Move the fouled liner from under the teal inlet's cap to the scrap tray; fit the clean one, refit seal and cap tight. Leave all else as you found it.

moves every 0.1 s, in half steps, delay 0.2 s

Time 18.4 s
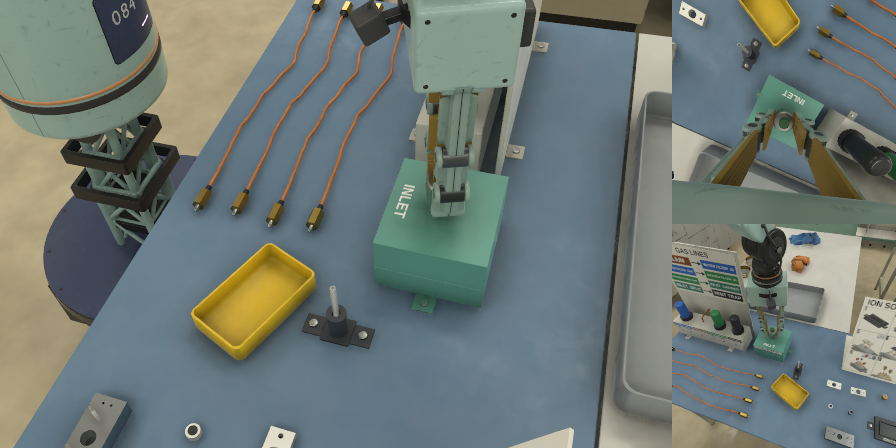C549 R516631375501600500496500600036e465450420

R498500502500420502500
R498500502500420502500
R498500502500420500500
R498500502500418500500
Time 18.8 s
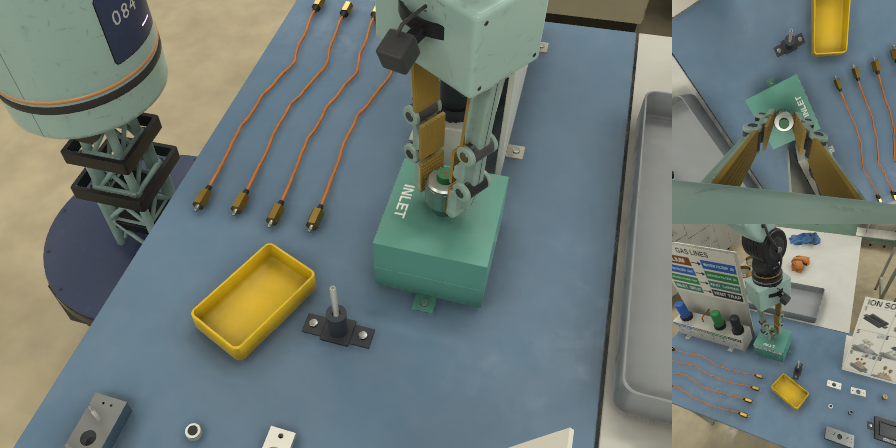C549 R516631375500600500438500578036e465451420

R498500502500418502500
R500500502500420500500
R500500502500420500500
R498500502500418500500
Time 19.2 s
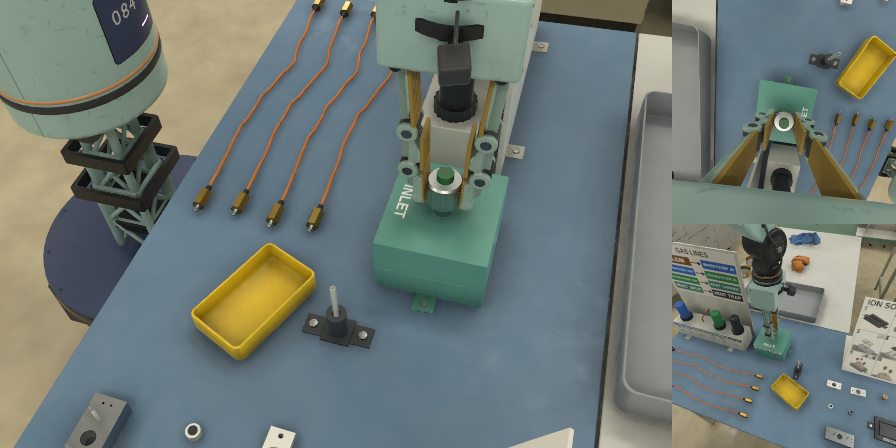C549 R516631375500600500402500520036e465451420

R500500502500420500500
R500500502500420500500
R500500502500438500511
R500500502500472500500
